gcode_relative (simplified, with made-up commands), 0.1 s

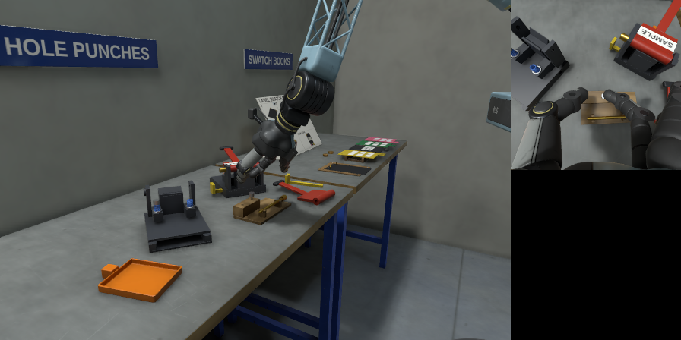R 764 81 120, 59 -23 -78, -35 -93 1, 26, tips 0 -26 176, 30 124 158, 0 24 178, -30 125 157. Base. Camera 488 941 378, 28 -92 -26, -96 -29 -1

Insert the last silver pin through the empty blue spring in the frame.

G91 G1 X-5.4 Y-6.7 Z-6.5 A-0.5 B-1.0 C2.2 S26.6
